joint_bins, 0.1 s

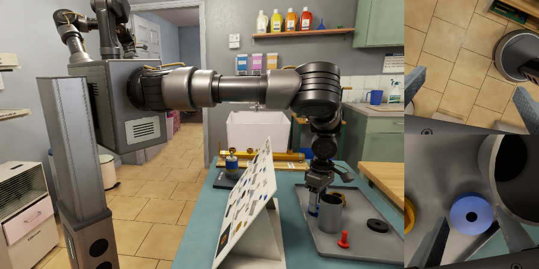R joints 96 67 -124 88 -61 3 24, 447 -559 36, -1 0 -100, -100 3 1, 59. L joints 4 136 15 115 -65 50 90, 378 434 462, 14 -14 -98, -72 -70 0, 110. Torso joints 808. Base. Camera -309 -820 490, 66 71 -27, 73 -69 -3

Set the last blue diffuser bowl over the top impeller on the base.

125 127 128 126 131 128 128 138 128 128 128 128 128 128 128 255 128 128 128 128
